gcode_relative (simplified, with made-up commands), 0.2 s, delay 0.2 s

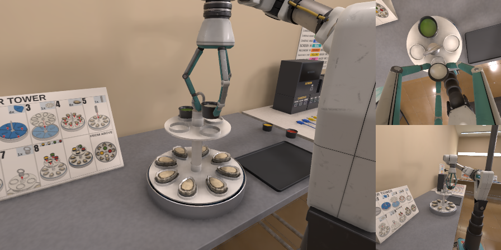R 323 -32 1093, 0 0 -100, -85 -53 0, 46, tips 0 -30 199, 27 15 200, -24 14 199. Base. Camera 14 366 1253, 65 -66 -38, -71 -71 1

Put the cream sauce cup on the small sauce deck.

G91 G1 X-0.6 Y0.5 Z-11.1 A-0.3 B0.4 C0.0 S31.4
